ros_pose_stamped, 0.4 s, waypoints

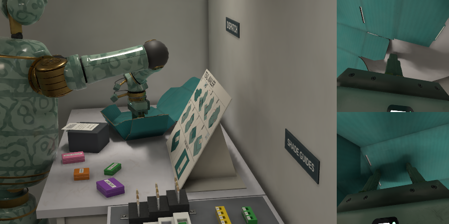R 476 -138 15, 1 0 -100, 39 92 0, 70. L 675 51 24, 13 -42 -90, 46 83 -32, 0. Base. Camera -696 -1597 610, 65 71 -27, 73 -68 -3
right_pose: {position: {x: 0.4760, y: -0.1382, z: 0.0148}, orientation: {x: 0.196, y: 0.981, z: 0.000, w: 0.003}}
right_gripper: {position: 0.0703}
left_pose: {position: {x: 0.6749, y: 0.0512, z: 0.0243}, orientation: {x: 0.219, y: 0.949, z: -0.196, w: 0.114}}
left_gripper: {position: 0.0000}
base: {forward: 0.0000, left: 0.0000, turn_left: 0.000}

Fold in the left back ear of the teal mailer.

right_pose: {position: {x: 0.4754, y: -0.1384, z: 0.0044}, orientation: {x: 0.196, y: 0.981, z: 0.001, w: 0.001}}
left_pose: {position: {x: 0.6646, y: 0.0392, z: 0.0274}, orientation: {x: 0.215, y: 0.951, z: -0.193, w: 0.108}}
base: {forward: 0.0001, left: 0.0000, turn_left: 0.000}
